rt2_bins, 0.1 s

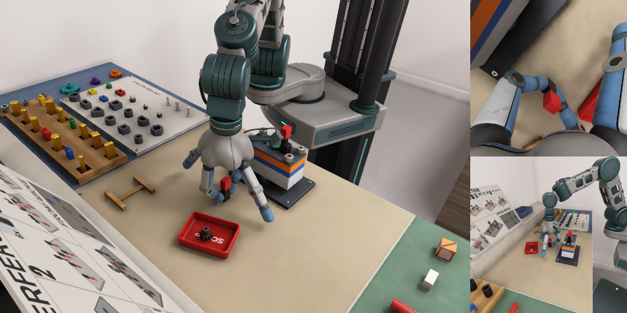R 490 333 22, 0 0 -100, 93 36 0, 12, tips 0 -15 156, 116 0 145, 0 16 157, -117 0 144. Base. Camera 740 841 537, -38 -71 -60, -89 45 3

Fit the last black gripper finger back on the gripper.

0 128 128 128 128 128 128 255 128 128 128 126 128 129 128 128 128 129 128 128 128 128 128
